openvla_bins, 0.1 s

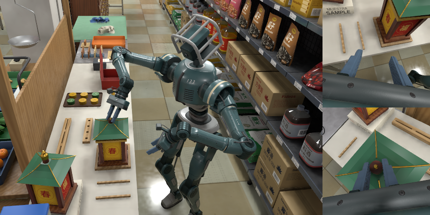R -266 62 1498, -39 92 -6, -83 -33 44, 25. L -47 196 1386, -70 45 55, 30 -51 81, 58. Base. Camera 1154, 4 -84 -55

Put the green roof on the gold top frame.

128 130 129 128 128 128 35 128 128 128 128 128 128 133 128 128 128
